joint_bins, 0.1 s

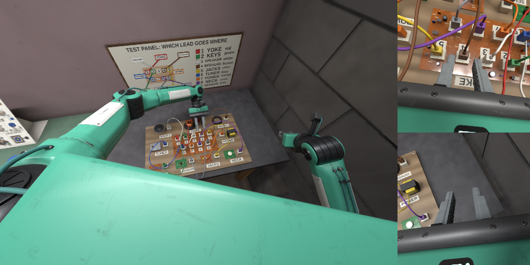R joints -1 35 -7 138 18 -85 -159, 499 -304 238, 70 0 -71, 10 -99 10, 30. L joints 66 17 -92 53 114 -93 -124, 573 94 74, -64 -27 -71, -40 92 0, 30. Torso joints 783. Base. Camera 123 13 740, 52 11 -85, 20 -98 0

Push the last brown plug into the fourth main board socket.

128 128 128 128 128 128 128 69 135 131 125 132 133 127 129 69 129 128 128 128
